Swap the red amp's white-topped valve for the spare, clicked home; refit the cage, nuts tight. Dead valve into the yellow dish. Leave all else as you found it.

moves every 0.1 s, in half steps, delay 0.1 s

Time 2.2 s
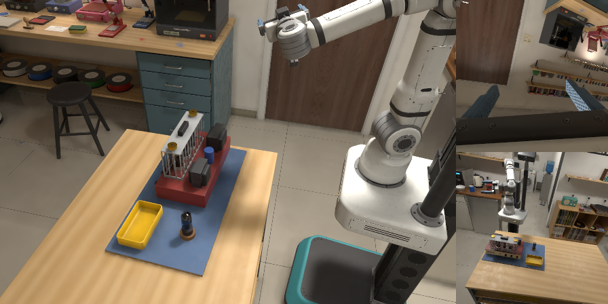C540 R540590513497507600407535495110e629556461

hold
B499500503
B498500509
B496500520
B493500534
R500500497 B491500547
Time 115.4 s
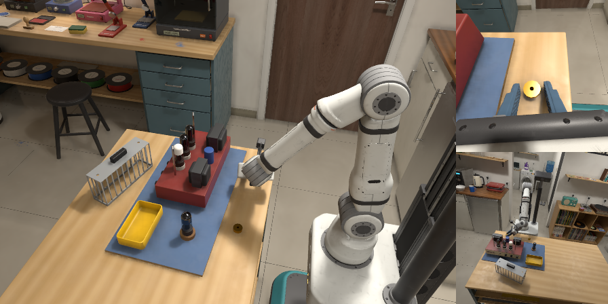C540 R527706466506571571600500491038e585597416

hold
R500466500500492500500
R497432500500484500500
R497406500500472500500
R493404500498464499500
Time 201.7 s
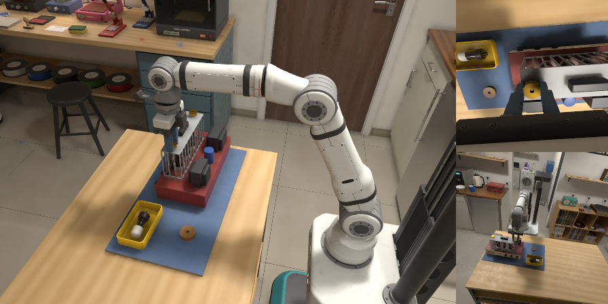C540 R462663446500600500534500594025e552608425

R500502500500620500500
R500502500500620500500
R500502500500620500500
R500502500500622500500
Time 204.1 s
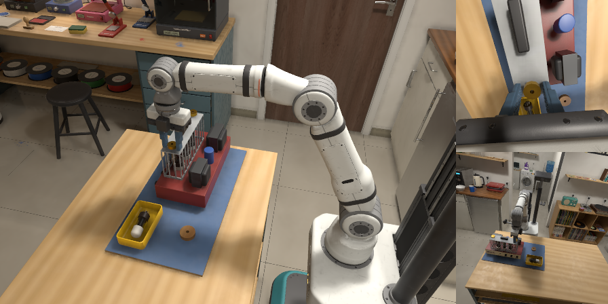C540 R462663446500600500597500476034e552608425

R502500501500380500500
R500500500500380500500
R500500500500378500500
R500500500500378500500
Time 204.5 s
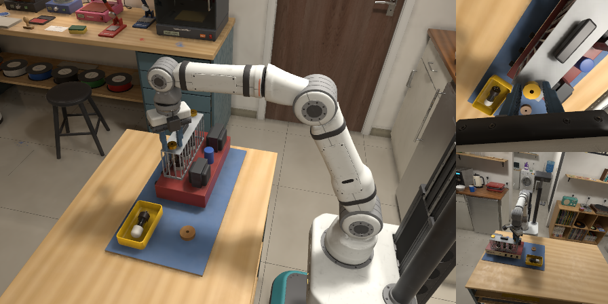C540 R462663446500600500583500556034e552608425

R501500498498380499500
R501498498498380499500
R500500500500380500500
R500500500500378500500
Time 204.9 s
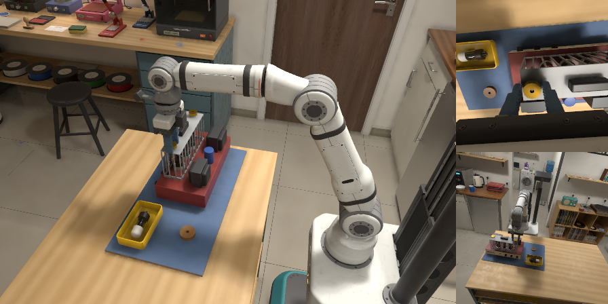C540 R462663446500600499515501599034e552608425

R502500501500378500500
R500500500500380500500
R500500500500380500500
R500498500500380500500
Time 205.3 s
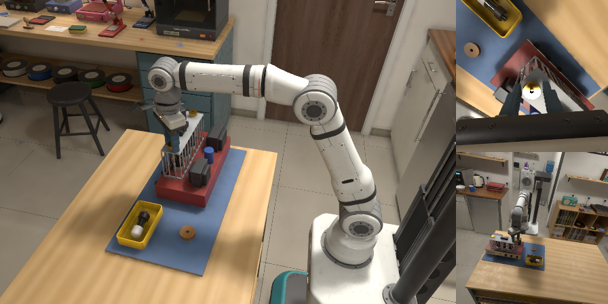C540 R462663446500600500429500571034e552608425

R500500500500378500500
R500500500500378500500
R500500500500380500500
R500498500500380500500
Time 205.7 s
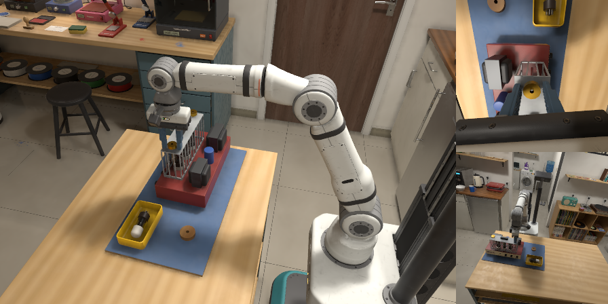C540 R462663446500600500400500505034e552608425

R502500501500380500500
R502498501500378500500
R500500500500386500500
R500500500500426500500
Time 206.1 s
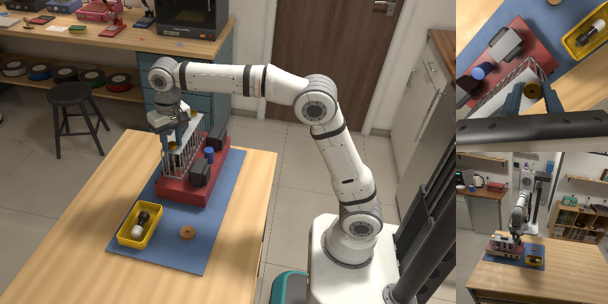C540 R462663446500600500437500423034e552608425

R500500500500468500500
hold
R500500500500500500480
hold
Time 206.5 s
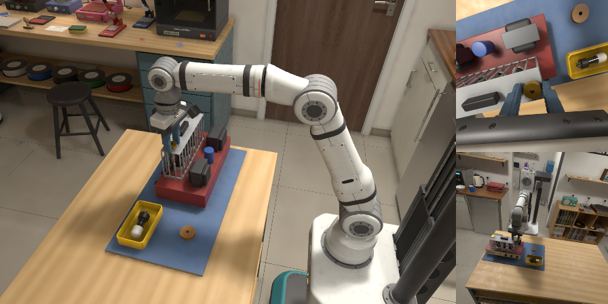C540 R462663446500600500456500410034e552608425

hold
hold
hold
hold
R500498500500546500500
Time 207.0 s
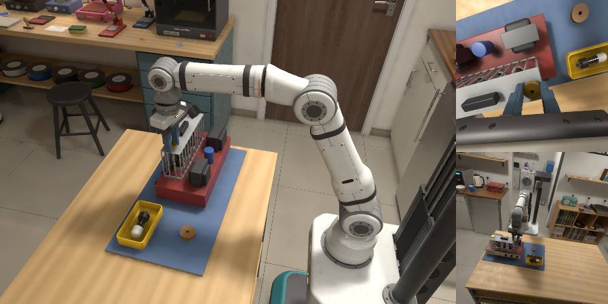C540 R462663446500600500456500410027e552608425

R500498500500594500500
R500498500500620500500
R500498500500620500500
R500498500500620500500
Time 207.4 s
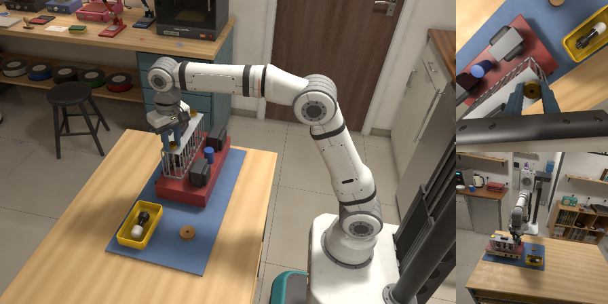C540 R462663446500600500418500443027e552608425

R500498500502620501500
R500498500502622501500
R500498500502622501500
R500498500500622500500
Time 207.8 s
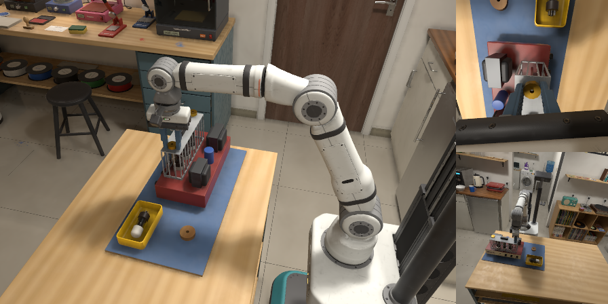C540 R462663446500600500405500532027e552608425

R500498500500620500500
R500498500502620501500
R500498500502620501500
R500498500502622501500
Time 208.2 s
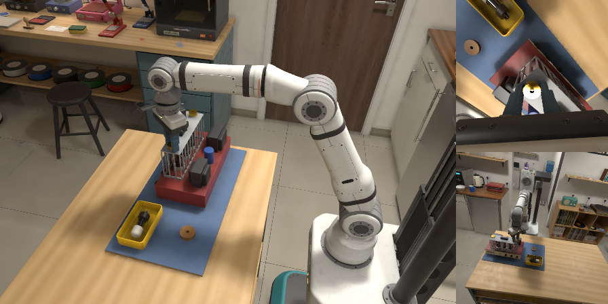C540 R462663446500600500460500591027e552608425

R500500500502622501500
R500500500502622501500
R500500500502620501500
R500500500502620501500
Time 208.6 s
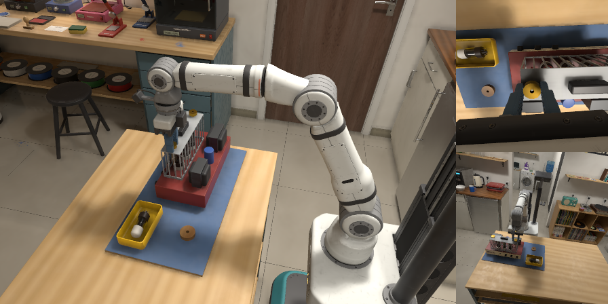C540 R462663446500600500531500595027e552608425

R500500500502622501500
R500500500500622500500
R500500500500622500500
R500500500500620500500
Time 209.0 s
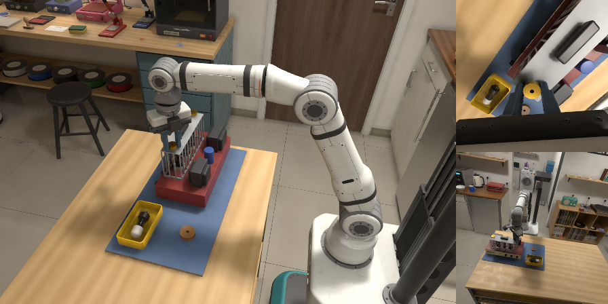C540 R462663446500600500591500541027e552608424

R502500501500620500500
R502500501500622500500
R502500501500622500500
R502500501500622500500
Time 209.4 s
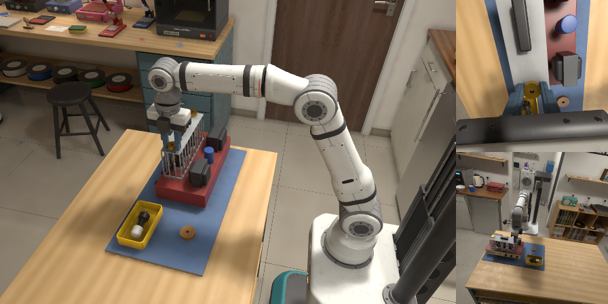C540 R462663446500600500592500460027e552608425

R502500501500620500500
R502500501500620500500
R502500501500614500510
R502500501500576500507
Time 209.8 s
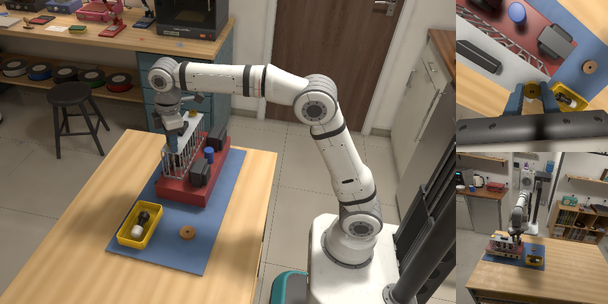C540 R462663446500600500532500405027e552608425

hold
hold
R500498500500492500500
R500498500500454500500
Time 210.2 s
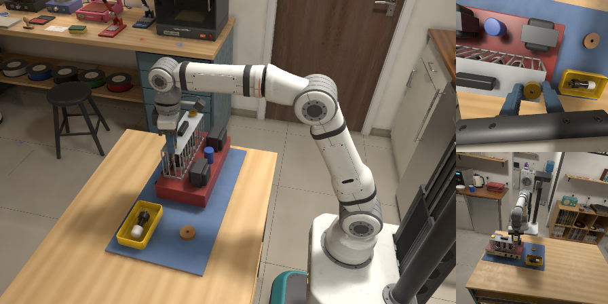C540 R462663446500600500499500400034e552608425

R500500500500412500500
R500500500500384500500
R500500500500380500500
R500498500500378500500
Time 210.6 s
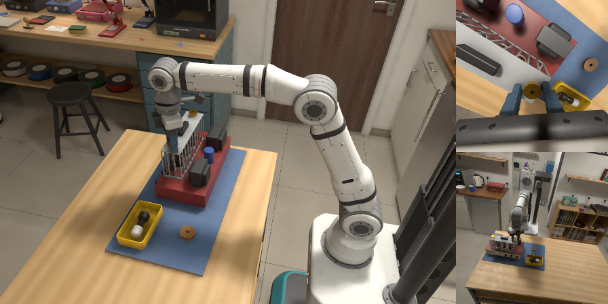C540 R462663446500600500547500412034e552608425

R501500498500380500500
R501500498500380500500
R500500500500380500500
R500498500500378500500
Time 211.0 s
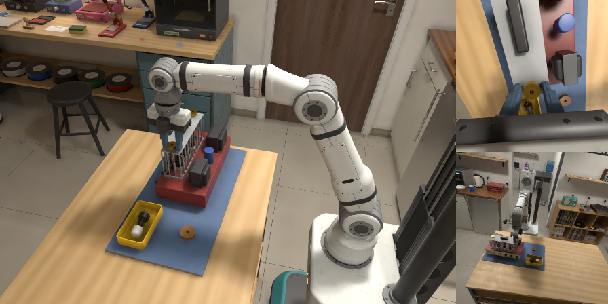C540 R462663446500600500597500475034e552608424

R500500500500378500500
R500500500501378498500
R500500500501380498500
R500500500498380499500
